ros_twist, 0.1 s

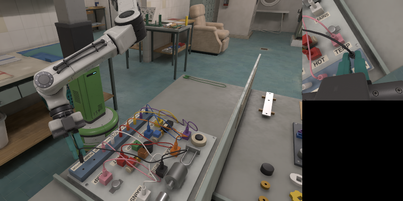R 585 -594 98, 59 -22 -77, -36 -93 0, 12. Base. Camera 1000 -837 535, -45 73 -50, 85 52 -1

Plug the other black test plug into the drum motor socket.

twist: {linear: {x: -0.003, y: -0.007, z: -0.022}, angular: {x: 0.00, y: 0.00, z: 0.00}}
gripper: {position: 0.000}
cmd_vel: {linear: {x: 0.000, y: 0.000}, angular: {z: 0.00}}
